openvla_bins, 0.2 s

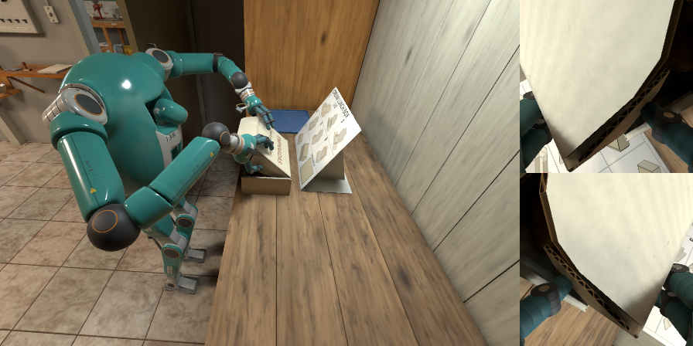R 13 -55 789, 54 17 83, 37 -93 -5, 59, tips 0 -39 146, 12 38 147, -12 37 147. L 27 -179 952, 48 88 -6, -32 23 92, 60, tips 0 39 146, 12 -39 147, -12 -37 146. Base. Camera 599, 2 -78 -62

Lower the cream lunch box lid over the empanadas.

128 131 124 128 128 128 115 128 128 128 128 128 128 128 128 128 127 106 131 132 117 127 115 128 128 128 128 128 128 128 128 128 128 128 128
